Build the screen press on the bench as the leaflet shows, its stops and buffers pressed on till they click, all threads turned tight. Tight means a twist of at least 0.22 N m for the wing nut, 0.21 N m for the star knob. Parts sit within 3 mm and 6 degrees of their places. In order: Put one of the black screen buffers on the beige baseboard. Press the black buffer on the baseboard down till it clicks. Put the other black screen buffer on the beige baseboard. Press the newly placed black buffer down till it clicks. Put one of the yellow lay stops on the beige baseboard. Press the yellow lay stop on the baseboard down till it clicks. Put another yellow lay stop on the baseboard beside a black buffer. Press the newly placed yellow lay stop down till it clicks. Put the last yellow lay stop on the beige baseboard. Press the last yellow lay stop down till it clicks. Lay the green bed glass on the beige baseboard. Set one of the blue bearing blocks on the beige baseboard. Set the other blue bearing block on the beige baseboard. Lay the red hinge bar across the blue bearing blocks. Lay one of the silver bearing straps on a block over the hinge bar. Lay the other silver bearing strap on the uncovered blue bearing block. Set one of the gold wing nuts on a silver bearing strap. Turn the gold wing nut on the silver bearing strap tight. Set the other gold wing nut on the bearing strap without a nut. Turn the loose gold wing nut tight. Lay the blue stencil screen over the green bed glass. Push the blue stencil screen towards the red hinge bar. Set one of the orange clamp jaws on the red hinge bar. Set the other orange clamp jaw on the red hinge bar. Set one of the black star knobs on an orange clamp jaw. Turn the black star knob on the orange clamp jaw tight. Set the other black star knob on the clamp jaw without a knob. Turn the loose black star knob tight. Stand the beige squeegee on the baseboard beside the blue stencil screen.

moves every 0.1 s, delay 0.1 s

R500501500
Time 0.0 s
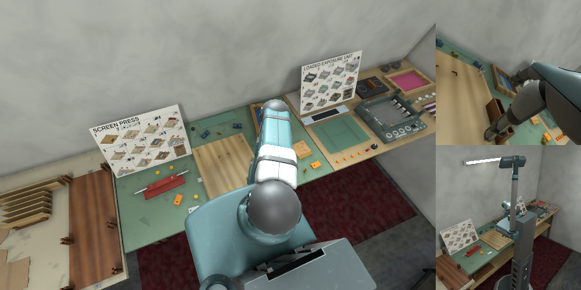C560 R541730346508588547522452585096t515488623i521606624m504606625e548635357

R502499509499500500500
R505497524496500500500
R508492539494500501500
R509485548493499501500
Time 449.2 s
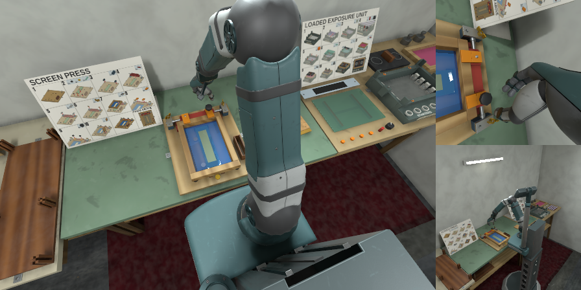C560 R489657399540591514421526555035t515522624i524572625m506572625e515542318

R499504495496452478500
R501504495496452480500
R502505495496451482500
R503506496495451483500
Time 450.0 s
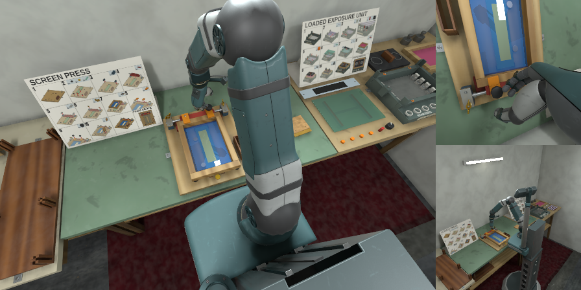C560 R490660398526573563455567441035t515522624i524572625m506572625e511545322

R506514501492457493500
R505516501493468496500
R503517501495480498500
R501511501498490499500
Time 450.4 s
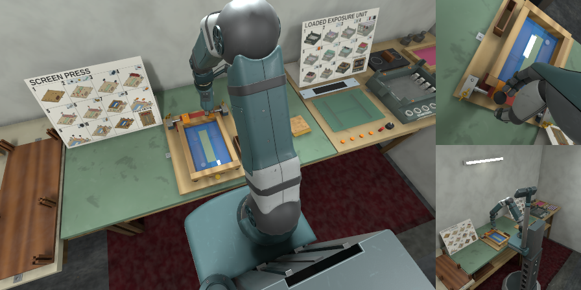C560 R491665398496579561505561421035t515522624i524572625m506572625e511548326

hold
R500501499
hold
R500503500
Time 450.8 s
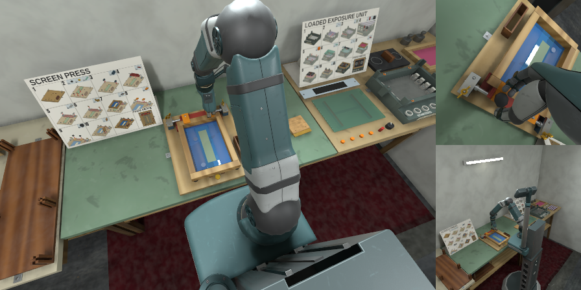C560 R491668398491580559513560421035t515522624i524572625m506572625e511549328

R500509500
R499514499
R499512499
hold
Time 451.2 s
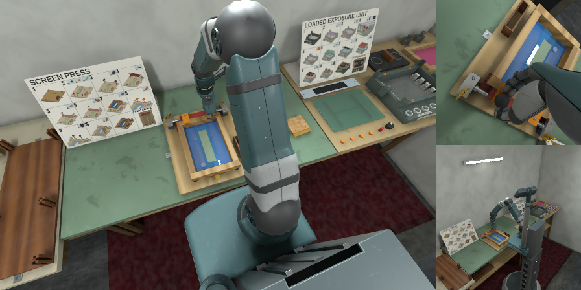C560 R491671398491580559512560421035t515522624i524572625m506572625e510551329

hold
hold
R500502500t500505500i500495500m500494500
R500503500t500511500i500489500m500488500
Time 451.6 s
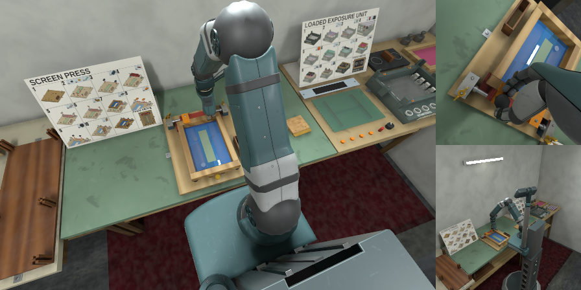C560 R491672397491580559512560421035t515522624i524572625m506572625e510551330

R500503500500501500500t500511500
R500502500500503500500t500502500i500501500m500499499
R498501501501511500500t501503498i499502499m500499498
R497501501500520500500t501508497i499499499m500496497
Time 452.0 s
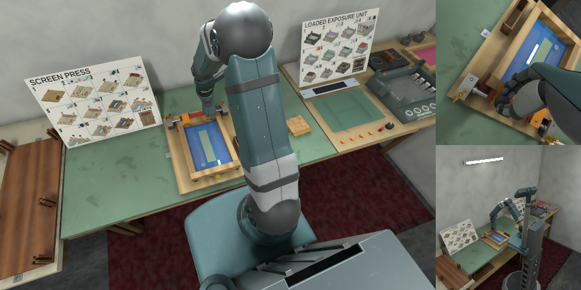C560 R491673397493580560510560421021t515530624i524565625m507565626e510551330

R495501501500534500500t501511496i499496498
R493501502500546500500t501510498i500494499m499492498
R492502504500554500500t501504499i500496499m499493498
R493502506500555500500t500498501i500500501m499495499
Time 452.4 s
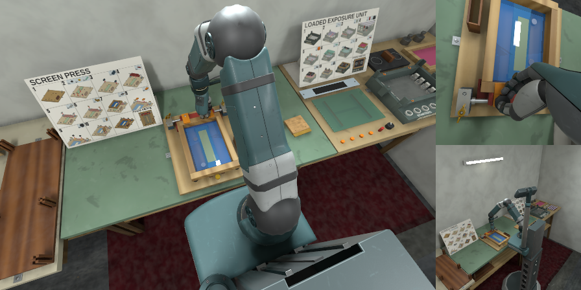C560 R490672397524580555468560427014t515535622i523564624m506565625e508553331

R495502507500556500500
R496502509500557500500m500496499
R498502509501559500500t500501500i500498499m500495498
R500502509501560500500i500497499m500496499
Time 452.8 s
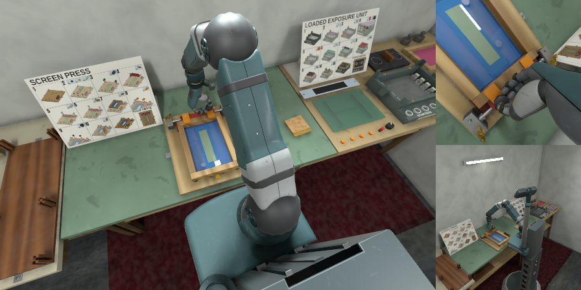C560 R488673399557580520425560473016t515533623i523565625m506564625e505558335

R502501509500560500500
R504502509500560500500i500499500
R506502508500561500500t501502500
R508502506500561500500
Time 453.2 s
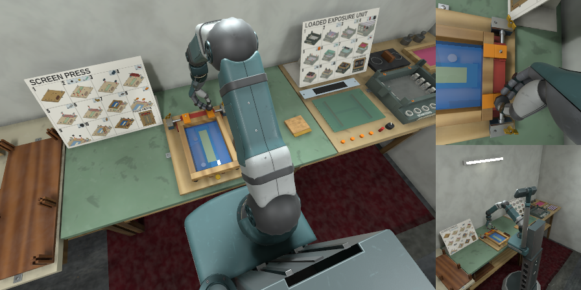C560 R488673400552580470431560539015t515534623i524564625m506564625e507562339

R510502504500561500500
R510502502500561500500
R511502500500561500500i500498500m500495499
R510502498500561500500
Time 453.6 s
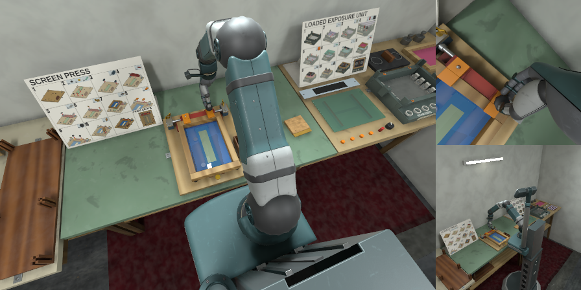C560 R490673401511580441486560579015t515534623i524564625m506564625e511563341

R510502496500560500500
R509502494500559500500
R507502492500558500500
R505502491499558500500t501502499
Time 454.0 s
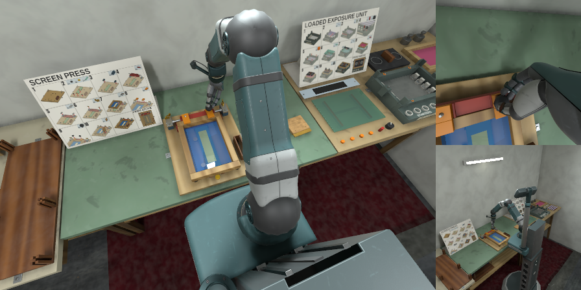C560 R492673401462580453550560563015t515534623i524563625m507564626e515559339

R503502491499557500500
R502502491500555500500
R500502490500554500500
R498502491499554500500t502502500
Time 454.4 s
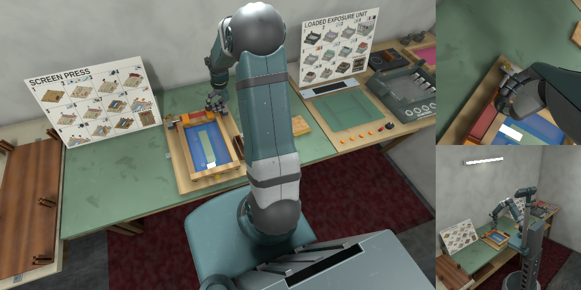C560 R492673400440580495579560508014t515534623i524563625m507564626e516554335

R496502492499553500500
R495502493500553500500
R494502493500552500500t501502500
R493502495499549500500
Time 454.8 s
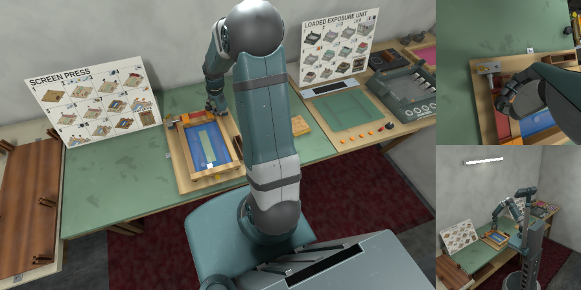C560 R492673398453579538562561451014t516534623i524563625m507564626e514551331

R495502498499531500500m500496498
R497502500500512500500t500502499
R499502501
hold
